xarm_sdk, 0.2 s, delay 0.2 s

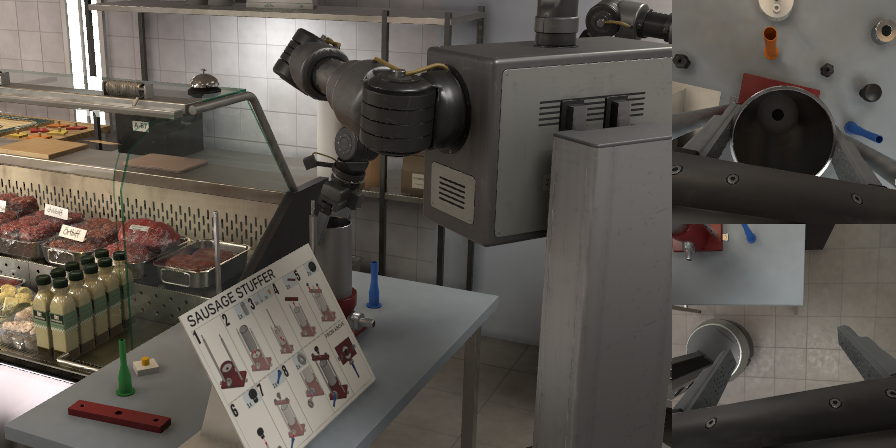R 555 -414 413, 24 29 -93, 76 -64 0, 110. L 624 105 243, 26 20 -94, 60 -80 0, 89. Base. Camera -1085 925 842, 86 -42 -29, -44 -90 0
right.set_servo_cartesian([555.2, -414.1, 413.3, -179.9, -22.2, 49.9])
right.set_gripper_position(850)
left.set_servo_cartesian([624.0, 104.7, 243.4, -179.8, -19.3, 36.5])
left.set_gripper_position(687)
base.move(0.0, 0.0, 0.0)

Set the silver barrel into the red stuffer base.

right.set_servo_cartesian([554.7, -414.0, 413.3, -179.9, -22.2, 49.9])
left.set_servo_cartesian([622.8, 104.2, 241.1, -180.0, -19.4, 36.6])
left.set_gripper_position(608)
base.move(-0.1, 0.0, 0.0)
